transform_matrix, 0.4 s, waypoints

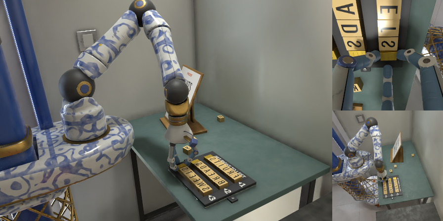R 311 -195 33, -2 -1 -100, -86 50 1, 28, tips 0 -22 146, 22 13 147, -15 9 145. Base. Camera -47 -863 523, 40 84 -36, 88 -46 -8
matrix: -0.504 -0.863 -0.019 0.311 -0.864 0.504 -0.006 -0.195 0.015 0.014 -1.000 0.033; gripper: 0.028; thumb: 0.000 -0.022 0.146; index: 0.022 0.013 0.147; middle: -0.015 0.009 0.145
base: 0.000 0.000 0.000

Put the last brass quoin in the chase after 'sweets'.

matrix: -0.504 -0.864 -0.014 0.310 -0.864 0.504 -0.005 -0.194 0.011 0.009 -1.000 0.031; gripper: 0.013; thumb: 0.000 -0.018 0.145; index: 0.017 0.008 0.145
